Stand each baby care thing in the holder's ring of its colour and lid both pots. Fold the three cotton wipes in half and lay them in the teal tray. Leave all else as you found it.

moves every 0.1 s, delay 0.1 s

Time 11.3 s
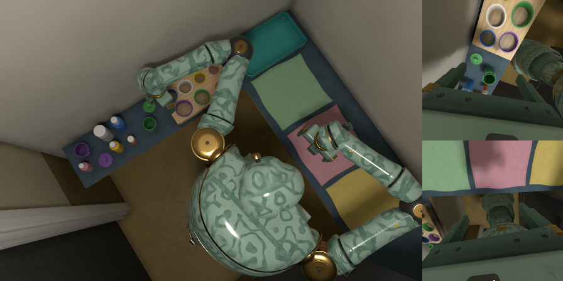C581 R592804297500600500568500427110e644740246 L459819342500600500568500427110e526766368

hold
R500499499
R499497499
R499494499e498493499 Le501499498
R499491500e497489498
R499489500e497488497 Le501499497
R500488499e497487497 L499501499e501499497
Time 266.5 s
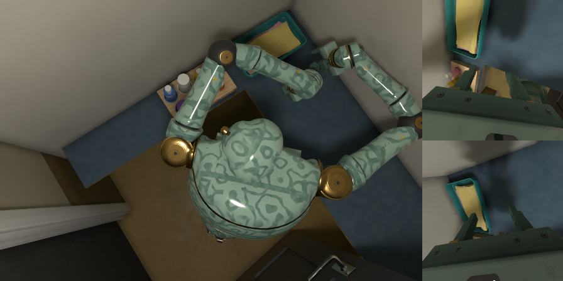C581 R607819381482594529551534421070e662768308 L570818356482594529550534421069e513744355

hold
hold
hold
hold
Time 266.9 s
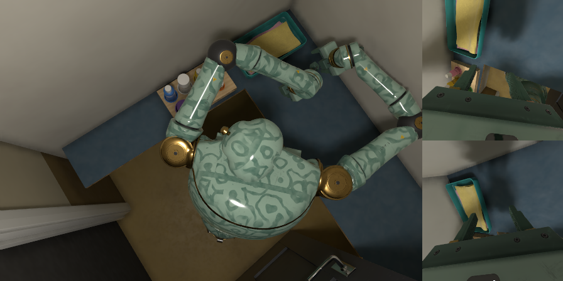C581 R607819381482594529551534421070e662768308 L570818356482594529550534421069e513744355

done
